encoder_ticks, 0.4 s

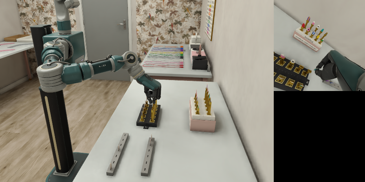R joints 81 66 -79 106 58 -68 50, 586 -278 133, 3 -1 -100, 99 -10 3, 0, tips 15 37 125, 17 51 125, 7 43 71, -9 41 63, -21 39 57. Torso joints 666. Base. Camera 685 -1215 579, -17 91 -39, 98 17 -2
2969,2799,1153,3259,2710,1279,2620,0,15,37,125,17,51,125,7,43,71,-9,41,63,-21,39,57,666,0,0,2048

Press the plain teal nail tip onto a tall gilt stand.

2962,2741,1133,3289,2659,1248,2709,0,15,42,124,17,50,126,7,43,71,-10,41,62,-21,39,57,668,0,0,2048
